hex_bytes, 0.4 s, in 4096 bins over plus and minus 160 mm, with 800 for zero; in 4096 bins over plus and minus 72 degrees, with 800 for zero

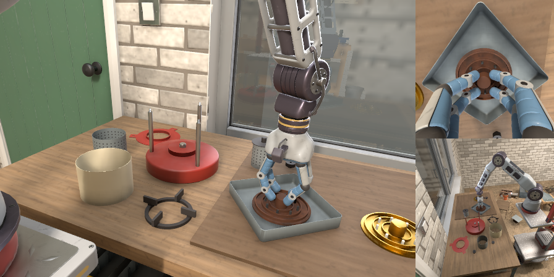R 176 352 546, 0 100 0, -87 0 50, 16, tips 18 -16 146, 18 16 147, -18 17 146, -18 -16 146. Camera 402, 1 39 92, 100 -4 0

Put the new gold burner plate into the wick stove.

7935985AB800800800DB18008008008008118028008008008007F27FF
